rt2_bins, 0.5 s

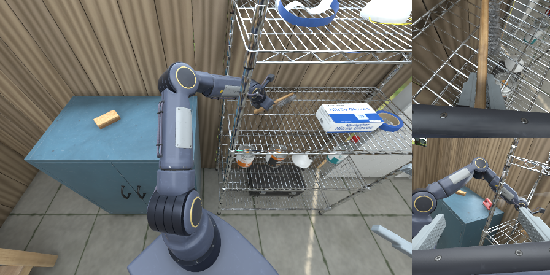R 315 -102 366, -5 100 -7, 94 7 33, 110. L 699 297 89, 69 -18 -70, -26 -97 0, 14. Camera 26 54 647, 44 44 -78, 71 -71 0

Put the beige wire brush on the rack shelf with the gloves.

0 128 128 128 128 128 128 0 128 128 125 128 130 128 159
